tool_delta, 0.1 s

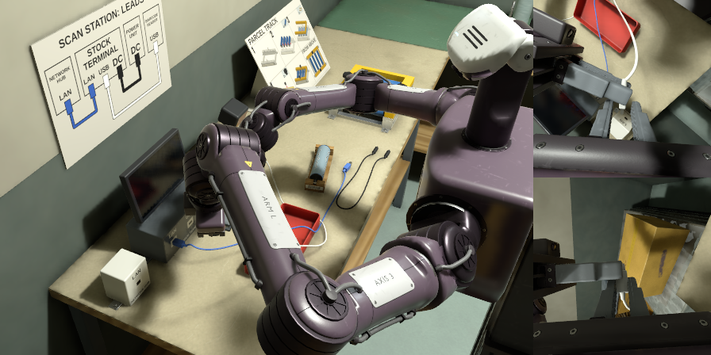R -75 723 759, -28 39 -87, -4 91 42, 15. L -99 716 749, -3 91 42, 6 42 -91, 24. Base. Camera 1015, 0 63 78, 100 0 0

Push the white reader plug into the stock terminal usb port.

R501503499499500500485 L499501475500499495500 B500500500
